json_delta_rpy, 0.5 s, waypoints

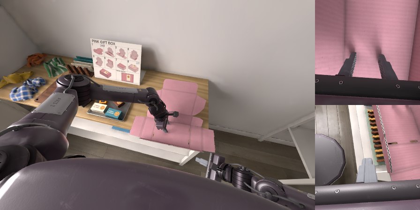R 273 -176 892, 34 55 -76, 94 -12 32, 0. L 429 20 877, 0 -31 -95, -100 2 0, 46. Base. Head 12 55. Camera 123 14 1552, 56 12 -82, 21 -98 0

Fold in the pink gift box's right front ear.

{"right": {"position": {"x": 41.0, "y": -9.8, "z": -4.4}, "rotation": {"roll": 0.0, "pitch": 0.1, "yaw": 1.0}}, "left": {"position": {"x": -2.8, "y": 0.5, "z": -9.5}, "rotation": {"roll": 0.2, "pitch": 0.1, "yaw": -0.2}}}
